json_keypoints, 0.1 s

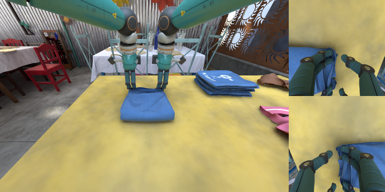R 605 -75 843, 15 2 -99, -99 0 -15, 21, tips 0 -19 146, 12 18 147, -12 18 147. L 603 56 842, 14 0 -99, 99 -1 14, 21, tips 0 20 146, 12 -18 147, -12 -18 146. Base. Head 0 35. Camera 196 0 1057, 82 0 -57, 0 -100 0
{"right": {"points": [586.6, -76.9, 961.9, 625.0, -74.7, 846.5, 584.9, -74.9, 840.2], "thumb": [0.0, -19.3, 145.8], "index": [11.5, 18.3, 146.7], "middle": [-11.5, 18.4, 146.6]}, "left": {"points": [585.4, 56.3, 961.0, 622.8, 55.9, 845.2, 582.7, 56.2, 839.3], "thumb": [0.0, 19.5, 145.6], "index": [11.5, -18.1, 146.7], "middle": [-11.5, -18.3, 146.4]}, "base": [0.0, 0.0, 0.000], "head": [0.000, 0.609]}

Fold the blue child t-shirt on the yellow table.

{"right": {"points": [585.6, -75.9, 975.9, 624.1, -73.7, 860.5, 583.9, -73.9, 854.2], "thumb": [0.0, -20.0, 146.3], "index": [11.5, 18.2, 146.7], "middle": [-11.5, 18.6, 147.0]}, "left": {"points": [584.4, 56.4, 974.0, 621.9, 55.9, 858.2, 581.6, 56.2, 852.3], "thumb": [0.0, 20.0, 146.1], "index": [11.5, -17.9, 146.7], "middle": [-11.5, -18.4, 146.3]}, "base": [0.1, 0.0, 0.000]}
